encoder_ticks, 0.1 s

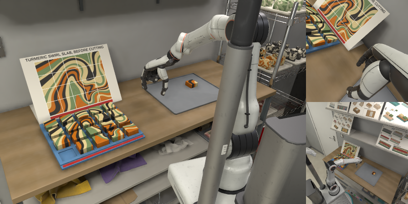R joints 0 5 115 29 44 -78, 592 109 93, -1 2 -100, 77 64 0, 53, tips 21 15 176, 22 117 178, 9 62 106, -14 57 94, -31 55 84. Torso joints 461. Base. Camera -507 507 724, 80 -29 -52, -32 -95 4
2045,2102,3352,2377,2551,1155,53,21,15,176,22,117,178,9,62,106,-14,57,94,-31,55,84,461,0,0,2048

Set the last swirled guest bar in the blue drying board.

2083,2111,3338,2329,2487,1303,53,21,14,176,22,118,178,9,62,105,-14,58,93,-30,56,84,461,0,0,2048
